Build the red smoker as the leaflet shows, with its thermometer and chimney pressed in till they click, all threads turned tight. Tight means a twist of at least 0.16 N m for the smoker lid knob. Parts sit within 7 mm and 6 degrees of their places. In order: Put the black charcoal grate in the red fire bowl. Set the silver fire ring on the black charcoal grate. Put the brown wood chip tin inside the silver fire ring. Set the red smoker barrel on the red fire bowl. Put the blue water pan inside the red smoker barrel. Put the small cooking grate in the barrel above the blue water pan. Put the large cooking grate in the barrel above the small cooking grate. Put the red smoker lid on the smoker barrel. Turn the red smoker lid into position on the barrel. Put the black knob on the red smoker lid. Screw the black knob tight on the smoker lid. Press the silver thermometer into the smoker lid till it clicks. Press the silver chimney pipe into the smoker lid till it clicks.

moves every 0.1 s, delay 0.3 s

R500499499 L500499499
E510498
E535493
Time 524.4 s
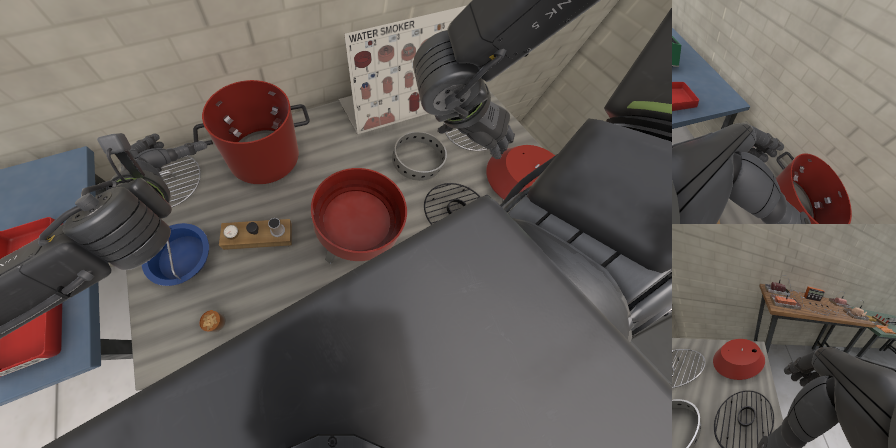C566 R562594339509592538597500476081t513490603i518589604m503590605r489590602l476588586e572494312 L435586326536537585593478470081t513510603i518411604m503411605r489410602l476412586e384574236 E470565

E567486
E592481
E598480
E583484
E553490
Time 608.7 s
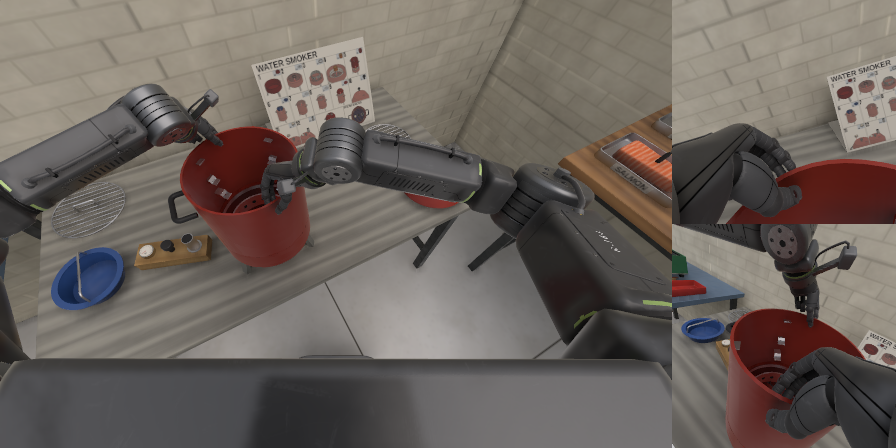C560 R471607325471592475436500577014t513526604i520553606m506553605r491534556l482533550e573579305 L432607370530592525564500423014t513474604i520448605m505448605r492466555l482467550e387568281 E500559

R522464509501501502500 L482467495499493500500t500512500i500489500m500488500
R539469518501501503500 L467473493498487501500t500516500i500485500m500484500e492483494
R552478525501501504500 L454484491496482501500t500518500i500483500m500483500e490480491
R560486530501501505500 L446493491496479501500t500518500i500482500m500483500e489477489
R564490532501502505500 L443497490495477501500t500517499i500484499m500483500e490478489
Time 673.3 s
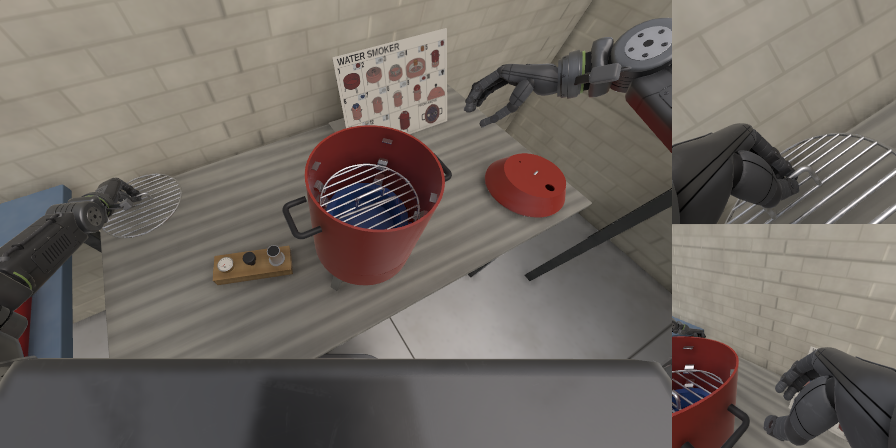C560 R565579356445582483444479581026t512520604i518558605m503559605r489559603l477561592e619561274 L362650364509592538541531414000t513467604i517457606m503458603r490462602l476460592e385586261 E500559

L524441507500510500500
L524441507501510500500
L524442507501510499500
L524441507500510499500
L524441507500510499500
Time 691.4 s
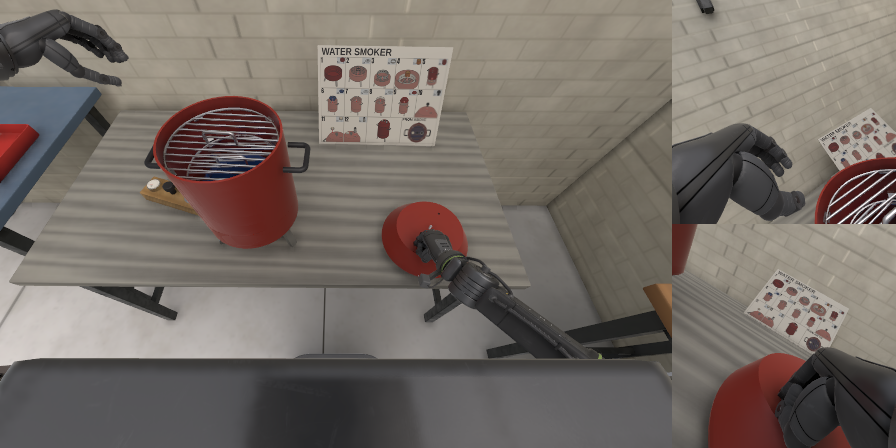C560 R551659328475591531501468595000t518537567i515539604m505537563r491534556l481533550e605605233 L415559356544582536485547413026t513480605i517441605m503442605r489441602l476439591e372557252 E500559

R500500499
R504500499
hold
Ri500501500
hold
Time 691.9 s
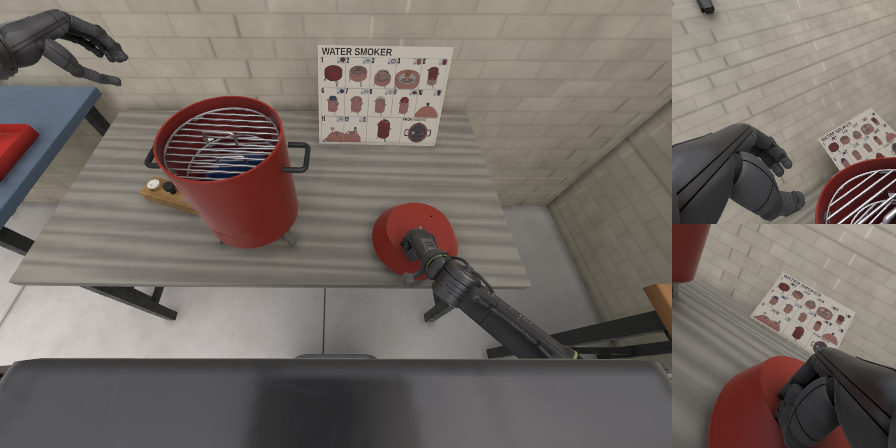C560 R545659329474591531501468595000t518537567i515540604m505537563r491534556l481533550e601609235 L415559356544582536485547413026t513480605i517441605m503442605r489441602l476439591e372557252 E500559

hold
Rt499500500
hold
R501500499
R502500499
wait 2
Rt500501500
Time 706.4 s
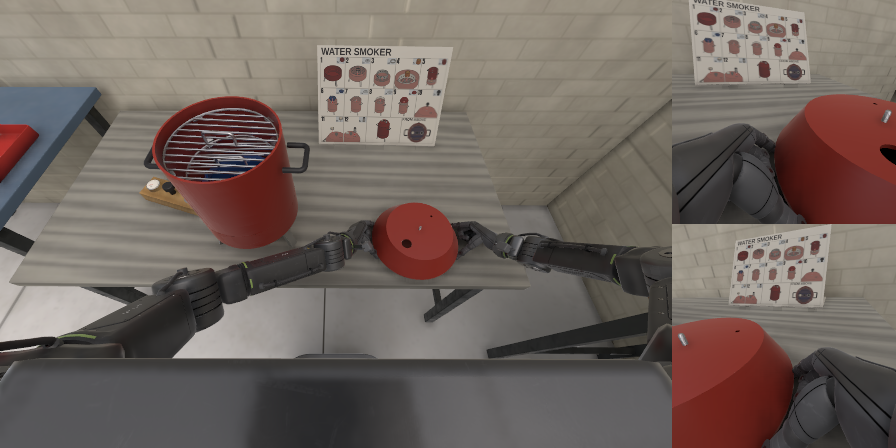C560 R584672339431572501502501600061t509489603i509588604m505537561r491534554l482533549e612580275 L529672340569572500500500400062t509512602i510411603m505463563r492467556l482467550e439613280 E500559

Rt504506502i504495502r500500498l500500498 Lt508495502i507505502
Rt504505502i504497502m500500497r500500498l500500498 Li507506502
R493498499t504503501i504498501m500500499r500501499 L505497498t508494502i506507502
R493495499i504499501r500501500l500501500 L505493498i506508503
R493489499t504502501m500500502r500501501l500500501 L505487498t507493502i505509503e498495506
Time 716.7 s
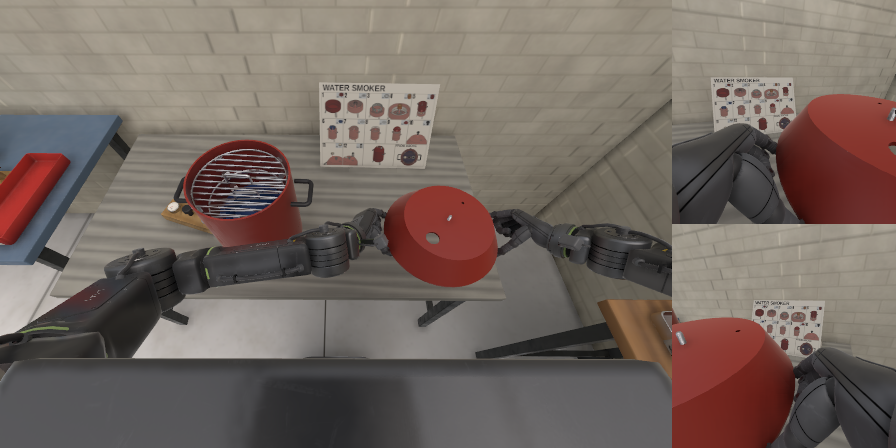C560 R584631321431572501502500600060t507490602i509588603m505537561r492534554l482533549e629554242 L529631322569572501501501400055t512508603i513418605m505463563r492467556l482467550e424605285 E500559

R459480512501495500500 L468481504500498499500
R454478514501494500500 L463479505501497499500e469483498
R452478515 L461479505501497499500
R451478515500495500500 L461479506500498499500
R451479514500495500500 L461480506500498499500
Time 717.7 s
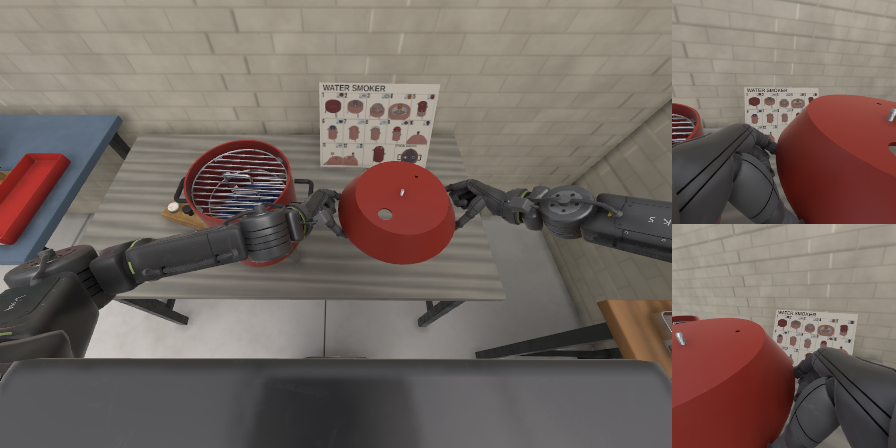C560 R557619332430572496493499600060t507490602i509589603m505537561r492534554l482533549e626549257 L502619327569572508510501401054t511508603i512418605m505463563r492467556l482467550e402595281 E500559

R450485513e472484544 L459485507500498499500
R449486513501496500500 L459486507500498499500
R449488513501496500500 L459487507501498500500
R449489513501495500500 L459488508501498500500
R449489513e468495536 L459489508
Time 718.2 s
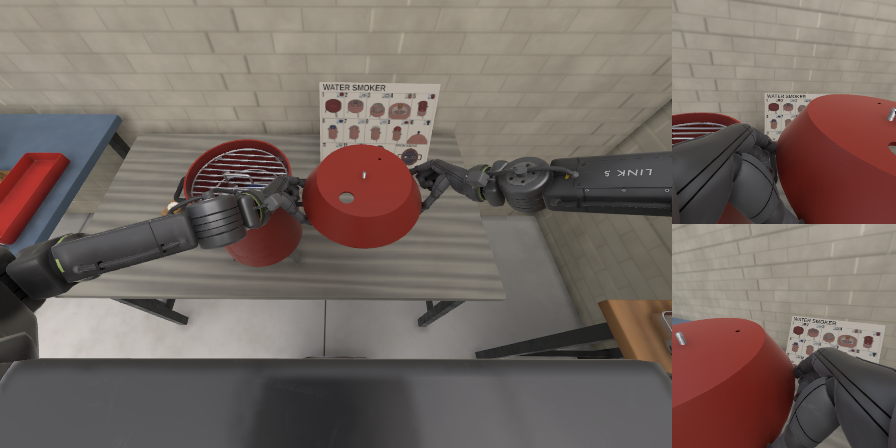C560 R538612338431572492488499599060t506490602i509589603m505537561r492534554l482533549e618539276 L484613331569571512515501401054t512508603i513418605m505463563r492467556l482467550e389583274 E500559

R449490513500496500500e467497534 L459491509500499499500
R449492513500496499500e465500533 L459492508500499499500
R449493512501496500500 L459493509500499499500
R448494512501496500500 L458494509501499500500i506508502
R448495512e461505528 L458495509501499500500
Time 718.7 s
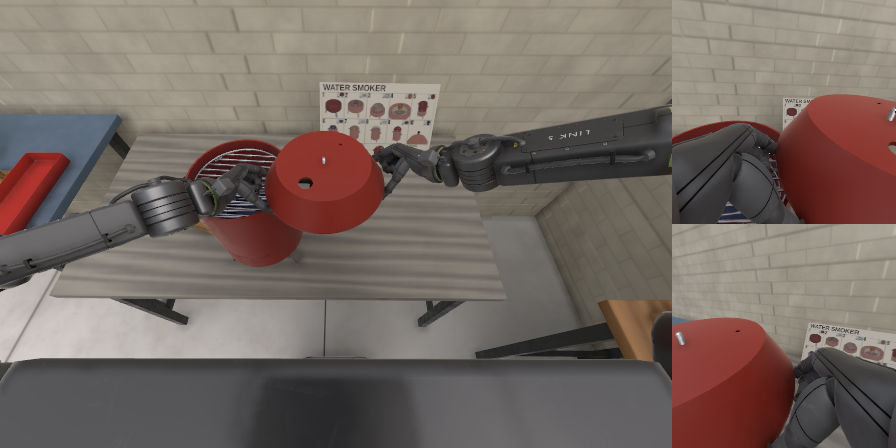C560 R519608345432572490484499599060t507490602i509589603m505537561r492534554l482533549e606536291 L465609336569571515520502402054t512508603i513418605m505463563r492467556l482467550e379571264 E500559

R448496512501497500500 L458496509501499500500
R449497512500497500500 L459497509
R449498512500497500500 L459498509500499500500i505508502
R449499512500497500500 L459499510
R449500511 L460500510501499500500
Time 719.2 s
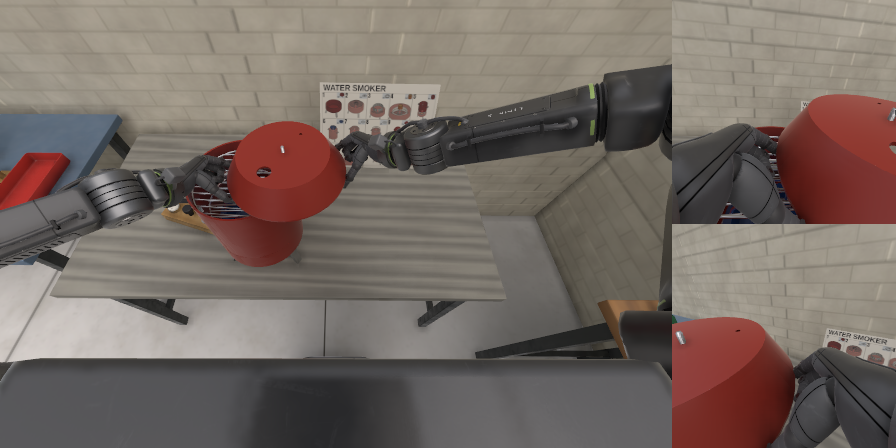C560 R500607351433573488480498598060t507490602i509589603m505537561r492534554l482533549e592538302 L446608340568571517523502403054t512508603i513418606m505463563r492467556l482467550e374561255 E500559

R450501511501498500500 L460501510
R451502510 L461502510
R457502508501498501500 L467502509501500500500
R465502506e465509507 L475501507
R477500503e477507504 L487499504
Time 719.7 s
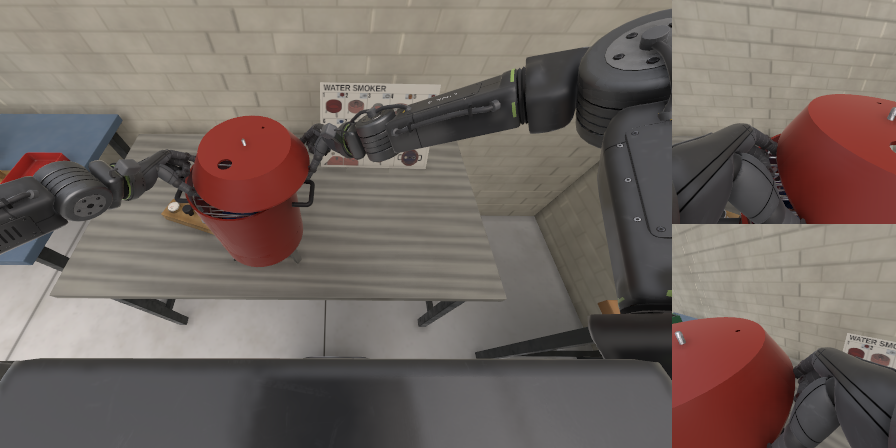C560 R479608358434573486478499597060t506490602i509588603m505537561r492534554l482533549e570539311 L425609345568571519525502403054t513507603i513418606m505463563r492467556l482467550e372555249 E500559

Re486504502
hold
L506498499i504507502
R496498496500499500500
hold
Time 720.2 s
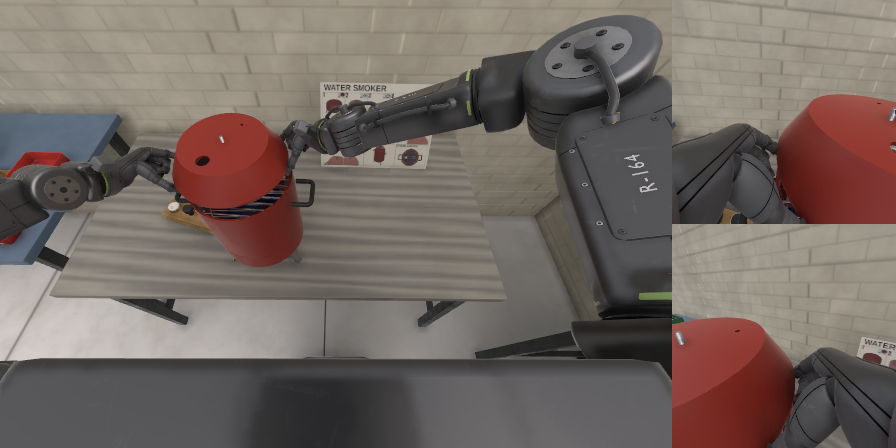C560 R470609361433573486477498597060t506490602i509588603m505537561r492534554l482533549e563541313 L417610347568571520526502403054t512507603i513418606m505463563r492467556l482467550e372555248 E500559

Li504507501
Li504506501
hold
hold
hold
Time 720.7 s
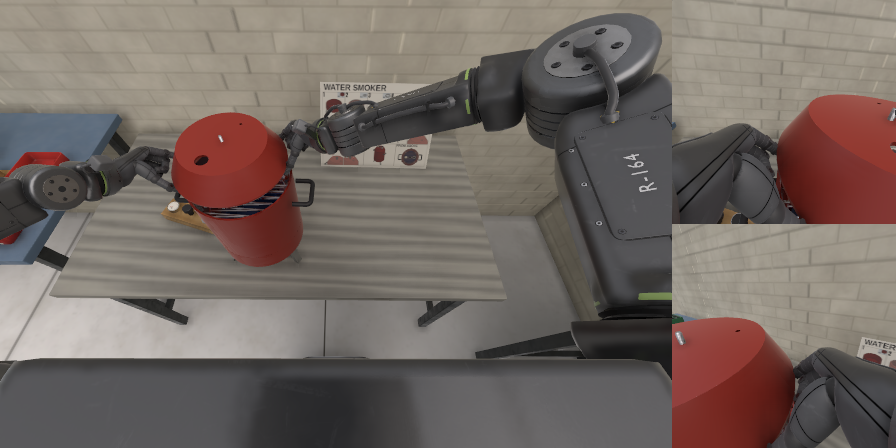C560 R470609361433573486477498597060t506490602i509588603m505537561r492534554l482533549e563541313 L417610347568571520526502404054t512507603i513418605m505463563r492467556l482467550e372555248 E500559

Li504506502
Li504507502
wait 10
Li504506502
hold
hold
Li504507502
Li505506501
R497499496 L507499499i505505501
R498504497 L507504499i505504501
R499510497 L508510500i505503501
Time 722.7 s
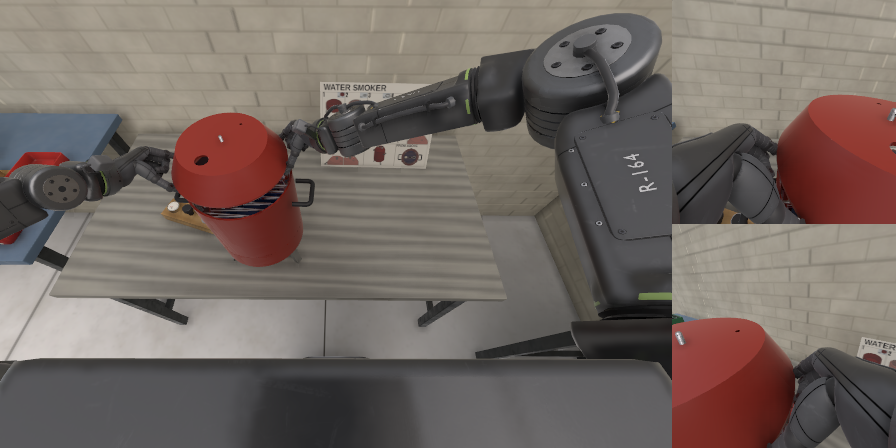C560 R470609361433573486477498597060t506490602i509588603m505537561r492534554l482533549e563541313 L417610347568571520526503404055t512507603i513417606m505463563r492467556l482467550e372555248 E500559

R499514497 L508515500500501499500i505504501
R498515497 L507516500
R497512497 L506511499i504505502
L506506499i504506502
hold
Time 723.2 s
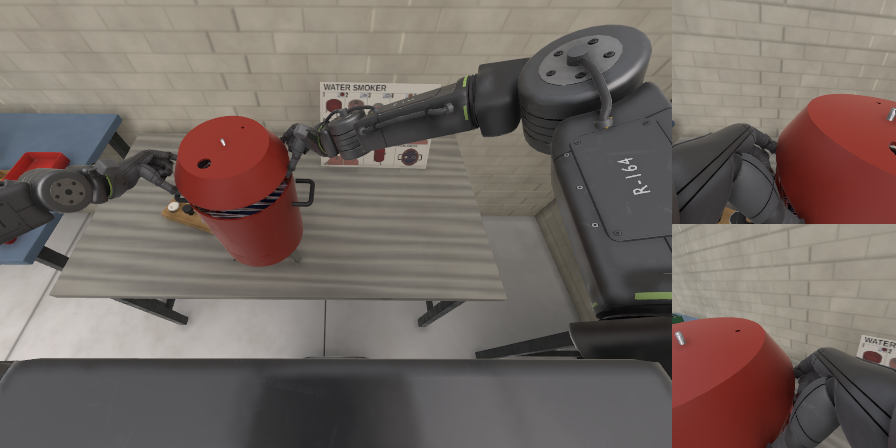C560 R471612361433573486477498597060t506490602i509588603m505537561r492534554l482533549e563544313 L417613348568571520526502403054t512507603i513416605m505463563r492467556l482467550e372556249 E500559

hold
hold
Li504507502
hold
hold
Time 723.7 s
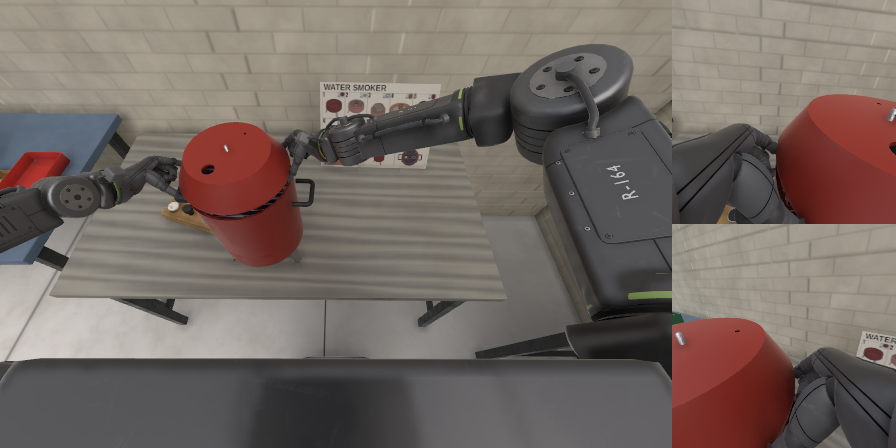C560 R471615361433573486477498597060t506490602i509588603m505537561r492534554l482533549e563547313 L417616348568570520526502404054t512507603i513417606m505463563r492467556l482467550e373557250 E500559

R497498496
hold
hold
Li505506501
hold
Li504505501
hold
Li504506502
Li504507502
hold
hold
Li504508502
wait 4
R498499497 L505499498
R498501497 L504500498
R499501497 L503501498500501501500
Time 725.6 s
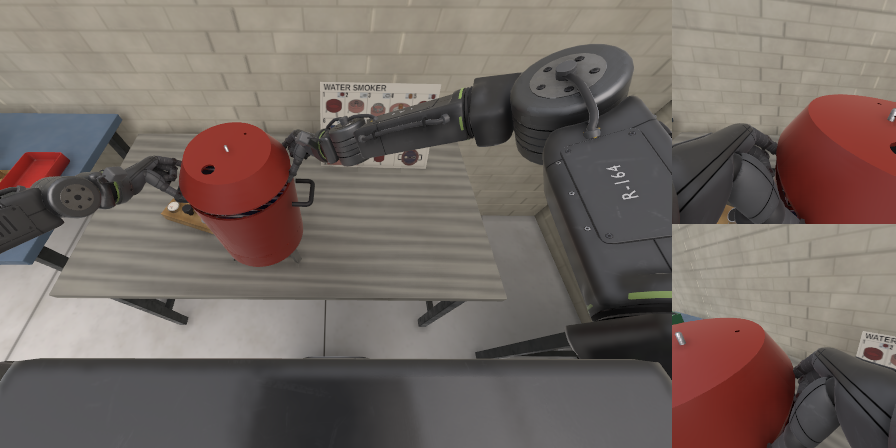C560 R471615361433573486477498597060t506490602i509588603m505537561r492534554l482533549e563547313 L417616348568570520526502404054t512507603i513418606m505463563r492467556l482467550e373557250 E500559

R500501497500499501500 L503500498500501503500
R501500497500499503500 L503500498499501507500
R501499498499499506500 L503499498498501512500i503506501
R502499498498499508500 L503499498497501515500
R502499499498499508500 L502498498497501516500i502504501
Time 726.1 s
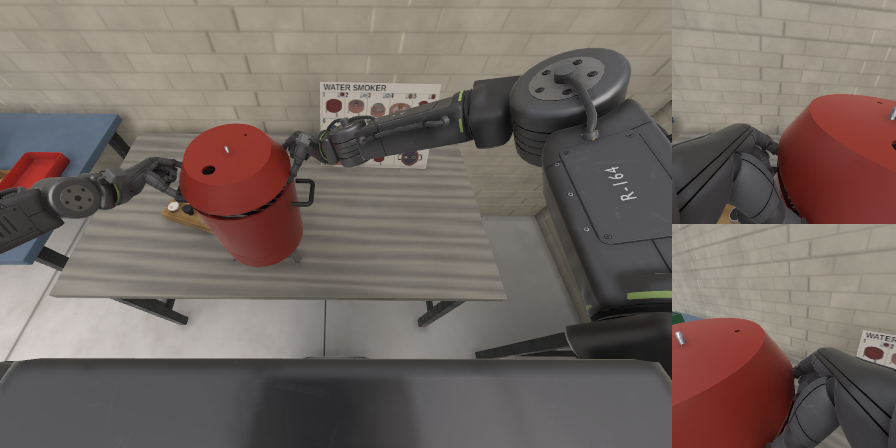C560 R471616361433573485477498597059t508490603i509588604m505537561r492534554l482533549e563548313 L417617348567572520526502403054t514507603i514419606m505463563r492467556l482467550e373557250 E500559

R503498499499500507500 L501498498497500514500
R502498499499500506500 L499499498498500512500t500498501
R502498499t504501501 L498499498i501502500
L497500498499500504500t498498501
L497501498t499499500i500500499
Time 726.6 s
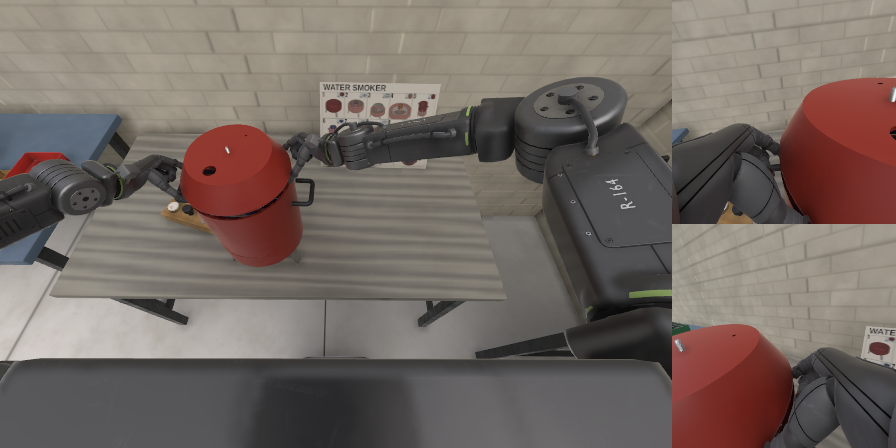C560 R472616361426565483477498597059t509490603i511587604m505537561r492534554l482533549e568556312 L416617347551585515525503403052t518507603i516421607m505463563r492467556l482467550e372557251 E500559

L496502497500500501500i500499500
L496503497i499499500
L496503497t502500500i499500500
L493502497t499501500i498496499
L491501496t497503500i498492498
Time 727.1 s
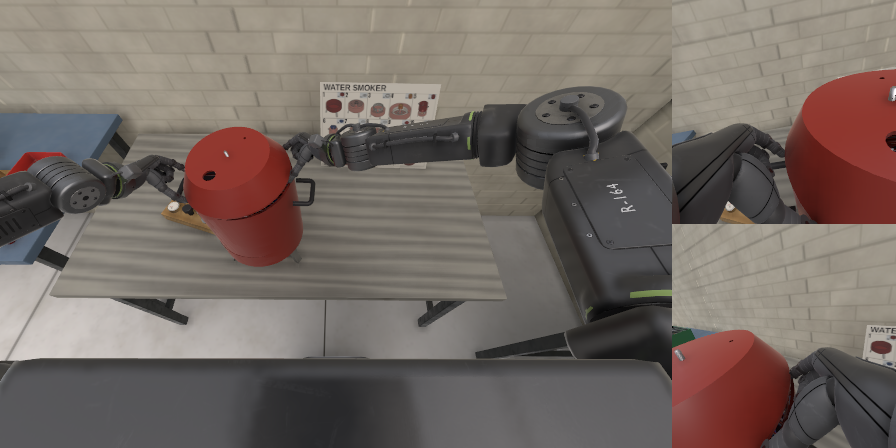C560 R472616361425564483477498597059t510490603i511586605m505537561r492534554l482533549e569557312 L414618347548587515524503403052t515506603i515421606m505463563r492467556l482467550e373557251 E500559

Li499492498
L497499497i499495499
hold
hold
hold
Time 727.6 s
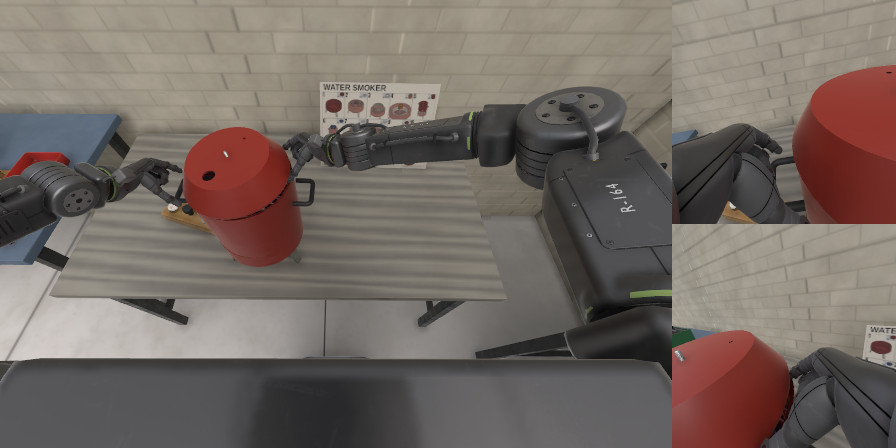C560 R472616361425564483477498597058t510491603i511586605m505537561r492534554l482533549e569557312 L411619346548587515524503403058t513509603i513413604m505463563r492467556l482467550e372556250 E500559

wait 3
L502499498
hold
hold
L502499498
hold
hold
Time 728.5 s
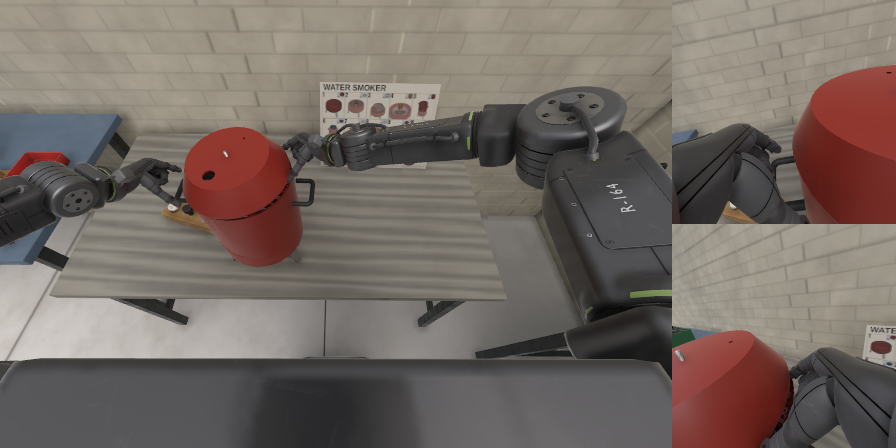C560 R472616361425564483477498597058t510491603i511586605m505537561r492534554l482533549e569557312 L411619346548587515524503403059t513509603i513412604m505463563r492467556l482467550e372556250 E500559

R502502499
R504505499
R505506499
R505504499
R505504500
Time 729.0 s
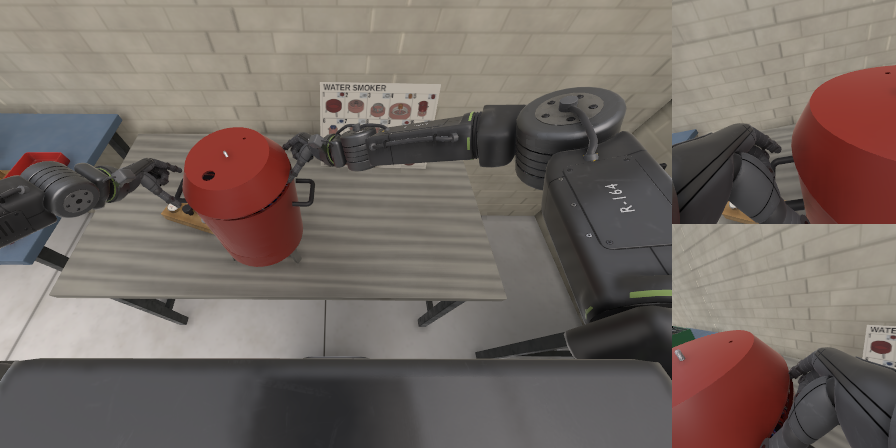C560 R472617361425564483476498597058t511491603i511586605m505537561r492534554l482533549e569557312 L411619346548587515524503403059t513509603i513412604m505463563r492467556l482467550e372556250 E500559

R505505500
R506505500
R507503501
R510501501
R512500502t499500500i500503499m500500502r500500501l500500501
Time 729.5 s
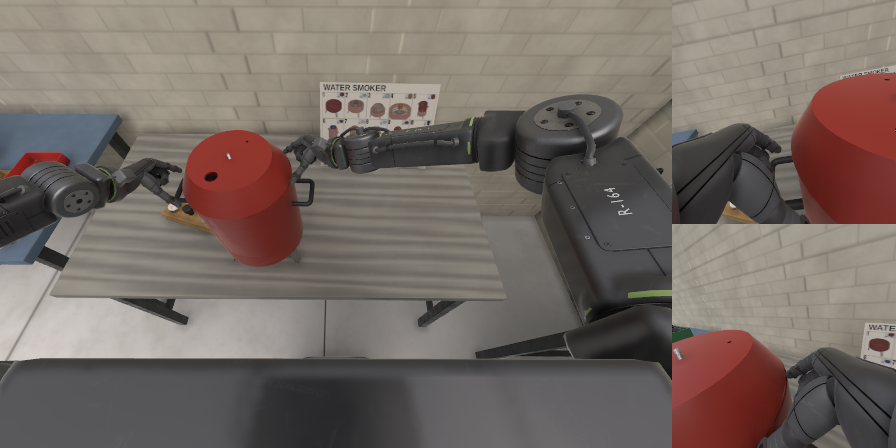C560 R474618362425564483476498597059t513490603i513586605m505537561r492534554l482533549e570559312 L411619346548587515524503403059t513509603i513412604m505463563r492467556l482467550e372556250 E500559

R510499501
R506499500i500502499
hold
hold
R502500499
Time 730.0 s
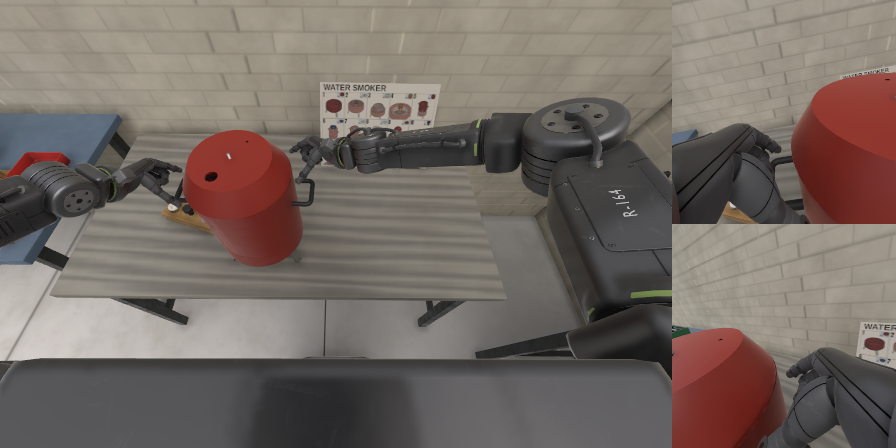C560 R477619363425564483477498597059t512491604i513587604m505536562r492534555l482533550e572559311 L411619346548587515524503403059t513509603i513412604m505463563r492467556l482467550e372556250 E500559

R503500499
hold
R502500499
hold
hold
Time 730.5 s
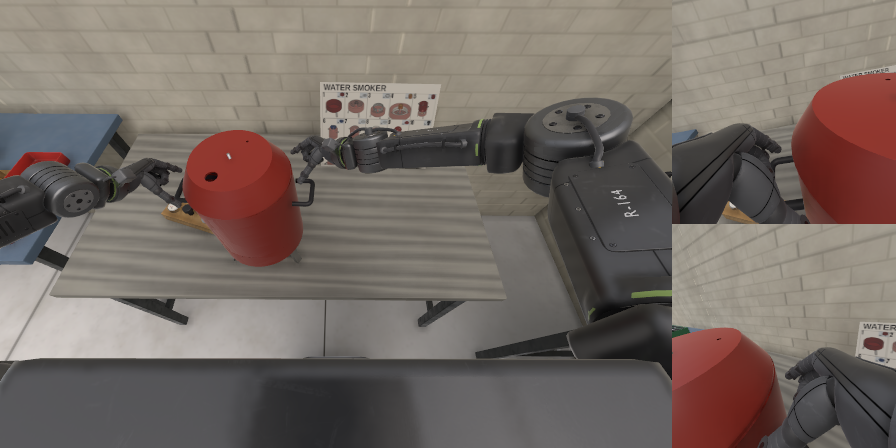C560 R478619363425564483477498597057t512491604i513584605m505537563r492534555l482533550e573559311 L411619346548587515524503403059t513509603i513412604m505463563r492467556l482467550e372556250 E500559

hold
hold
hold
R503499499
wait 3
R501499498
hold
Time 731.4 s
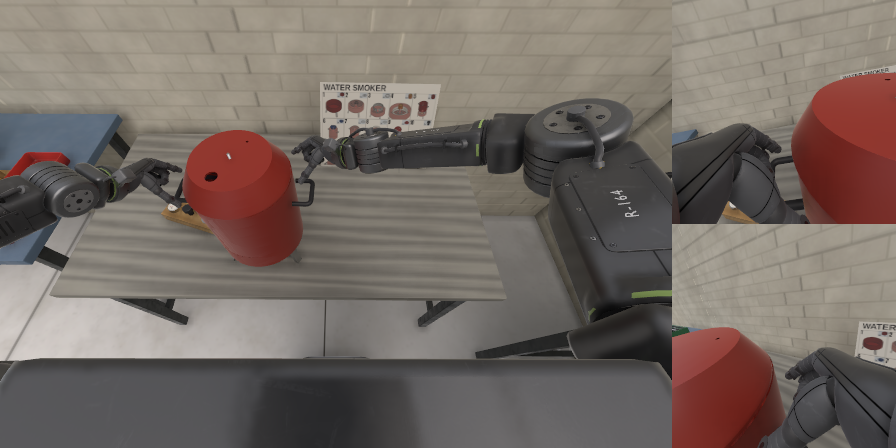C560 R478620363425564483477498597057t512491604i513584605m505537563r492534555l482533550e573559311 L411619346548587515524503403059t513509603i513412604m505463563r492467556l482467550e372556250 E500559

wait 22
R500498498500501498500 L502498500500501498500
R499496496501501495500 L502496501500502497500
R497494493501502491500
R495492492502503488500 L502497500500501498500
R494491491502504486500 L502496501500502496500
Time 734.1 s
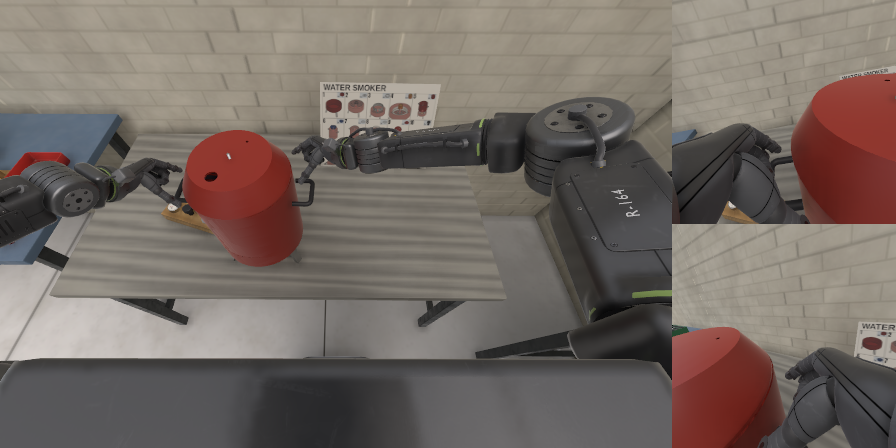C560 R478619362426565484477498597057t512491604i513584605m505537563r492534555l482533550e572558311 L412619346549586514523503403059t513509603i513412604m505463563r492467556l482467550e372556250 E500559

R495491491502504486500 L503493503500504494500
R496493492502504488500 L503492504500504493500
R498495493501504491500e485481501 L502493505500504495500
R501497487500509494500 L500496510499509497500
R502498480500515497500 L500497517500515499500
